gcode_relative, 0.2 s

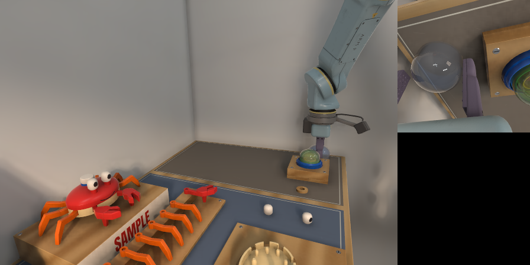R 367 -317 29, -1 0 -100, 0 100 0, 72. Camera 347 394 303, 45 -84 -29, -89 -46 -6

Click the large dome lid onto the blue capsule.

G91 G1 X1.3 Y-0.7 Z-7.5
